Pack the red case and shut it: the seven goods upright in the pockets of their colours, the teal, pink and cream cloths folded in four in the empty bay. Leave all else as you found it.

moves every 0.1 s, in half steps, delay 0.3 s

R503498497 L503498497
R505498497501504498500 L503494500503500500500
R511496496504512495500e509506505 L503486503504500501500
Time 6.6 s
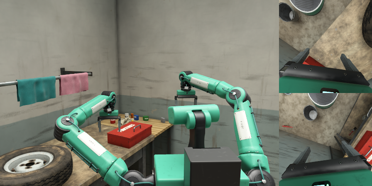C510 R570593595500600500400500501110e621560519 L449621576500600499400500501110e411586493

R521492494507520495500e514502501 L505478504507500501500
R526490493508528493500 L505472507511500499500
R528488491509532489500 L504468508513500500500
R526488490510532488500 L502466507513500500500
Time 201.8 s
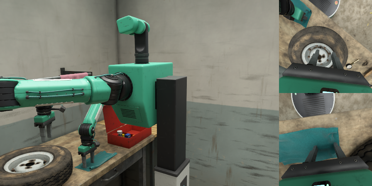C510 R418665554500600500451500413056e441561630 L380607511500600500487500401044e389532421

hold
hold
R503502500500500500493
hold
hold
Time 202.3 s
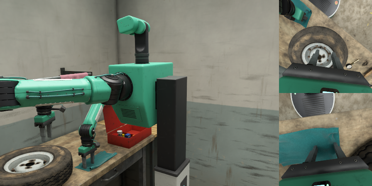C510 R418666554500600499451499413056e441561630 L380607511500600500487500401044e389532421

hold
R503502503501500498495
hold
hold
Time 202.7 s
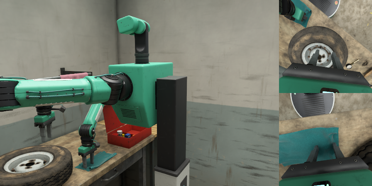C510 R418666554500600499451499413049e441561630 L380607511500600500487500401044e389532421

hold
R503502503502500501494
hold
hold
hold
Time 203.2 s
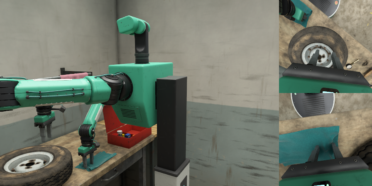C510 R418666554500600499451500413044e441561630 L380607511500600500487500401044e389532421

R504502501500500500494
hold
hold
hold
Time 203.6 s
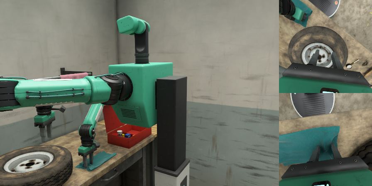C510 R418666554499600500451499413038e441561630 L380607511500600500487500401044e389532421

R503502503501500498494
hold
hold
hold
R503502503500500500494
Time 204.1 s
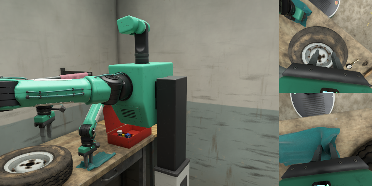C510 R418666554499600499451499413027e441561630 L380607511500600500487500401044e389532421

hold
hold
hold
R504502501501502498495
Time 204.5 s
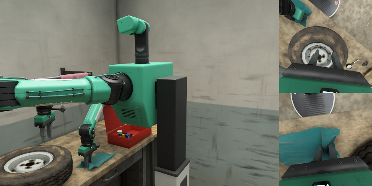C510 R418666554500600500452499413021e441561630 L380607511500600500487500401044e389532421

hold
R503504503500500500500
hold
R504502501500500500494
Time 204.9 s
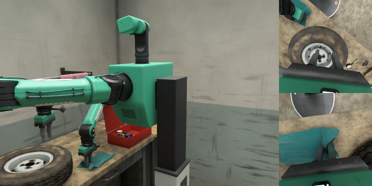C510 R418666554500600500451500413016e441561630 L380607511500600500487500401044e389532421

hold
hold
hold
R503504503500500500495
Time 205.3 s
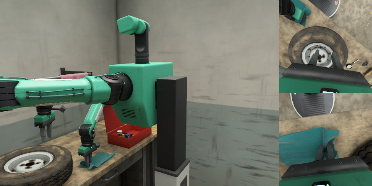C510 R418666554500600499451499413012e441561630 L380607511500600500487500401044e389532421

hold
hold
hold
R504504501501500498497
hold
